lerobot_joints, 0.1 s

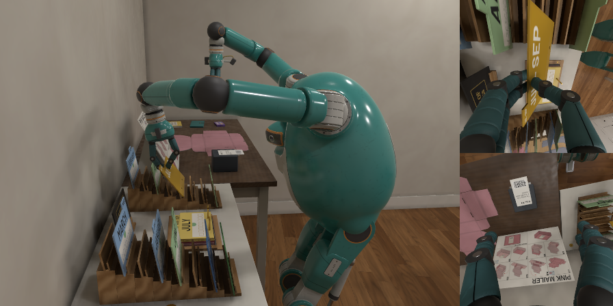R joints 106 95 -58 109 116 -110 -45, 386 -343 368, 1 0 -100, 0 100 0, 126, tips 0 -75 146, 12 74 147, -12 74 147. L joints 109 49 -86 79 -67 89 -121, 511 120 183, -21 -4 -98, -97 -13 21, 0, tips 0 -1 142, 12 -14 149, -12 -14 149. Torso joints 452. Base. Camera 285 1313 576, 2 -96 -28, -100 -3 1
{"right_j1.pos": 106.5, "right_j2.pos": 95.1, "right_j3.pos": -57.9, "right_j4.pos": 109.1, "right_j5.pos": 115.6, "right_j6.pos": -109.8, "right_j7.pos": -45.0, "right_grip.pos": 100, "right_thumb_x.pos": 0.0, "right_thumb_y.pos": -74.9, "right_thumb_z.pos": 145.6, "right_index_x.pos": 11.5, "right_index_y.pos": 73.6, "right_index_z.pos": 146.7, "right_middle_x.pos": -11.5, "right_middle_y.pos": 73.6, "right_middle_z.pos": 146.7, "left_j1.pos": 109.2, "left_j2.pos": 49.0, "left_j3.pos": -86.5, "left_j4.pos": 79.2, "left_j5.pos": -66.8, "left_j6.pos": 88.8, "left_j7.pos": -121.0, "left_grip.pos": 0, "left_thumb_x.pos": 0.0, "left_thumb_y.pos": -0.9, "left_thumb_z.pos": 142.1, "left_index_x.pos": 11.5, "left_index_y.pos": -13.8, "left_index_z.pos": 149.5, "left_middle_x.pos": -11.5, "left_middle_y.pos": -13.8, "left_middle_z.pos": 149.5, "t1.pos": 451.6, "forward.pos": 0.0, "left.pos": 0.0, "turn_left.pos": 0.0}

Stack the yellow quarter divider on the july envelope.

{"right_j1.pos": 106.5, "right_j2.pos": 95.1, "right_j3.pos": -57.9, "right_j4.pos": 109.1, "right_j5.pos": 115.6, "right_j6.pos": -109.8, "right_j7.pos": -45.0, "right_grip.pos": 100, "right_thumb_x.pos": 0.0, "right_thumb_y.pos": -74.9, "right_thumb_z.pos": 145.6, "right_index_x.pos": 11.5, "right_index_y.pos": 73.6, "right_index_z.pos": 146.8, "right_middle_x.pos": -11.5, "right_middle_y.pos": 73.6, "right_middle_z.pos": 146.8, "left_j1.pos": 105.7, "left_j2.pos": 49.4, "left_j3.pos": -86.3, "left_j4.pos": 72.7, "left_j5.pos": -62.1, "left_j6.pos": 95.3, "left_j7.pos": -128.1, "left_grip.pos": 0, "left_thumb_x.pos": 0.0, "left_thumb_y.pos": -7.8, "left_thumb_z.pos": 139.2, "left_index_x.pos": 11.5, "left_index_y.pos": 1.5, "left_index_z.pos": 143.4, "left_middle_x.pos": -11.5, "left_middle_y.pos": 1.2, "left_middle_z.pos": 143.5, "t1.pos": 451.6, "forward.pos": 0.0, "left.pos": 0.0, "turn_left.pos": 0.0}
